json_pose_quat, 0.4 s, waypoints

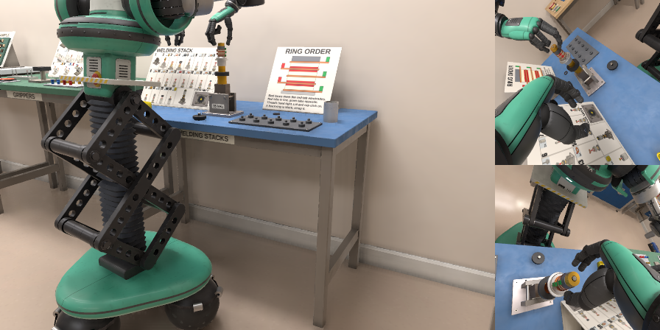R 469 -45 1041, 0 1 -100, -90 44 0, 44, tips 15 16 125, 24 76 126, 7 75 126, -9 40 65, -21 39 59. L 456 216 1040, 0 0 -100, 0 100 0, 36, tips 15 -21 124, 24 -73 126, 6 -72 125, -10 -40 66, -21 -39 60. Base. Camera -790 -1147 1049, 76 58 -30, 61 -79 -1
{"right": {"position": [0.469, -0.045, 1.041], "rotation": [0.002, -0.529, 0.848, 0.003], "gripper": 0.044, "thumb": [0.015, 0.016, 0.125], "index": [0.024, 0.076, 0.126], "middle": [0.007, 0.075, 0.126], "ring": [-0.009, 0.040, 0.065], "little": [-0.021, 0.039, 0.059]}, "left": {"position": [0.456, 0.216, 1.040], "rotation": [0.002, -0.001, -1.000, -0.001], "gripper": 0.036, "thumb": [0.015, -0.021, 0.124], "index": [0.024, -0.073, 0.126], "middle": [0.006, -0.072, 0.125], "ring": [-0.010, -0.040, 0.066], "little": [-0.021, -0.039, 0.060]}, "base": [0.000, 0.000, 0.000]}

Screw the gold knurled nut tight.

{"right": {"rotation": [-0.001, -0.656, 0.755, -0.002], "gripper": 0.029, "thumb": [0.015, 0.026, 0.124], "index": [0.023, 0.069, 0.125], "middle": [0.006, 0.068, 0.125], "ring": [-0.010, 0.039, 0.065]}, "left": {"position": [0.455, 0.216, 1.040]}}
